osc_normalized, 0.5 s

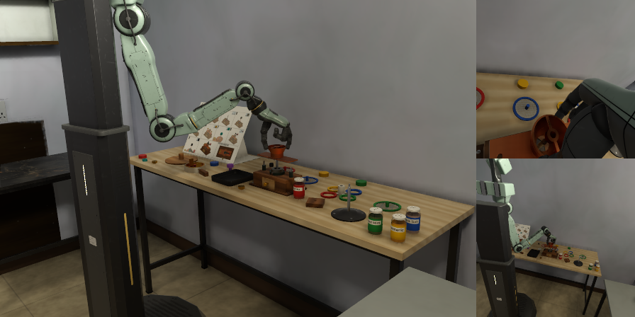R 457 -366 996, 8 7 -99, 64 -77 0, 45, tips 20 12 149, 20 98 150, 8 54 76, -14 52 67. Base. Camera -937 -1375 1391, 73 64 -25, 65 -76 -3

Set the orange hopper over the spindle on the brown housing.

[0.003, -0.001, -0.103, 0.000, 0.000, 0.000, 0.49, 0.000, 0.000, 0.000, 0.000, 0.000, 0.000, 0.000, 0.000, 0.000, 0.000, 0.000, 0.000, 0.000, 0.000, 0.000]
